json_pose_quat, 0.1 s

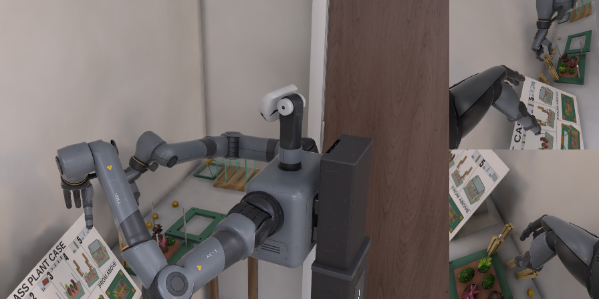R 546 138 188, -7 6 -100, 74 67 -1, 22, tips 16 20 123, 26 73 125, 6 44 75, -13 40 67. L 450 399 333, 1 -1 -100, -76 64 -1, 96, tips 17 13 122, 29 -106 123, 6 -107 125, -18 -107 121. Camera -452 1290 1015, 44 -81 -39, -88 -47 -3
{"right": {"position": [0.546, 0.138, 0.188], "rotation": [0.044, -0.407, -0.912, -0.012], "gripper": 0.022, "thumb": [0.016, 0.020, 0.123], "index": [0.026, 0.073, 0.125], "middle": [0.006, 0.044, 0.075], "ring": [-0.013, 0.040, 0.067]}, "left": {"position": [0.450, 0.399, 0.333], "rotation": [0.002, -0.422, 0.907, -0.004], "gripper": 0.096, "thumb": [0.017, 0.013, 0.122], "index": [0.029, -0.106, 0.123], "middle": [0.006, -0.107, 0.125], "ring": [-0.018, -0.107, 0.121]}}

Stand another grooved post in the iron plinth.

{"right": {"position": [0.557, 0.116, 0.178], "rotation": [0.057, -0.534, -0.843, -0.029], "index": [0.025, 0.073, 0.124], "middle": [0.006, 0.044, 0.074]}}
